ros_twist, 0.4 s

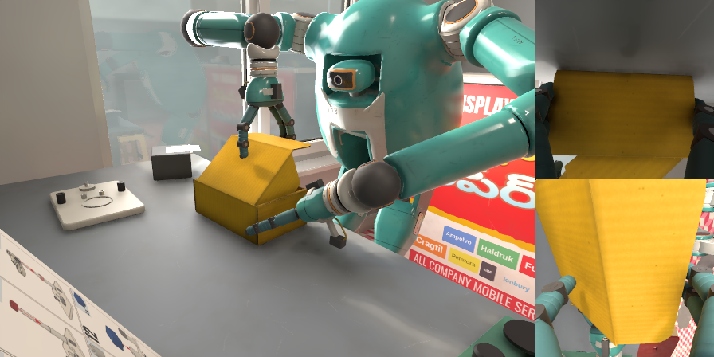R 422 -9 155, 3 9 -100, -100 0 -3, 110, tips 0 -64 145, 12 63 146, -12 63 147. L 473 89 33, 2 -85 -53, 100 1 1, 126, tips 0 78 143, 12 -78 144, -12 -82 142. Base. Camera 941 559 344, -64 -70 -32, -74 68 0

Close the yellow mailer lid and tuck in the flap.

right_twist: {linear: {x: 0.040, y: 0.001, z: -0.025}, angular: {x: 0.00, y: 0.02, z: -0.01}}
right_gripper: {position: 0.109}
right_thumb: {thumb_x: 0.000, thumb_y: 0.000, thumb_z: 0.000}
right_index: {index_x: 0.000, index_y: 0.000, index_z: 0.000}
right_middle: {middle_x: 0.000, middle_y: 0.000, middle_z: 0.000}
left_twist: {linear: {x: 0.000, y: 0.000, z: 0.000}, angular: {x: 0.00, y: 0.00, z: 0.00}}
left_gripper: {position: 0.126}
left_thumb: {thumb_x: 0.000, thumb_y: 0.000, thumb_z: 0.000}
left_index: {index_x: 0.000, index_y: 0.000, index_z: 0.000}
left_middle: {middle_x: 0.000, middle_y: 0.000, middle_z: 0.000}
cmd_vel: {linear: {x: 0.000, y: 0.000}, angular: {z: 0.000}}
